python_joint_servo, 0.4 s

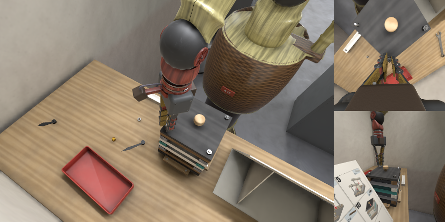R joints 7 13 35 94 -1 38 -152, 563 -65 204, -1 -1 -100, 56 83 -1, 12. Torso joints 363. Base. Camera 813 66 695, -48 -27 -83, -60 80 8
arm.servo_j([0.121, 0.220, 0.610, 1.640, -0.010, 0.671, -2.656])
arm.gripper.move(0.012)
torso.move(0.363)
base.move(0.000, 0.000, 0.000)

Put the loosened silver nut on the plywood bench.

arm.servo_j([0.185, 0.211, 0.581, 1.622, -0.009, 0.729, -2.483])
arm.gripper.move(0.009)
